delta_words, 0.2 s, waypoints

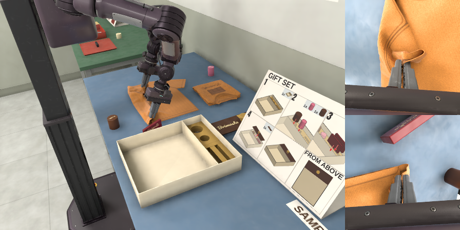R -154 669 1061, -40 90 -16, -83 -43 -34, 2. L -212 650 1331, -40 90 -16, 83 43 35, 3. Base. Camera 706, -5 54 84, 100 9 0

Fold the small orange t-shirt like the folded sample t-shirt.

R right 2 down 2 away 1 tipnear 1 tipleft 2 close 2 L right 6 down 9 away 2 tipleft 2 open 2 B500500500
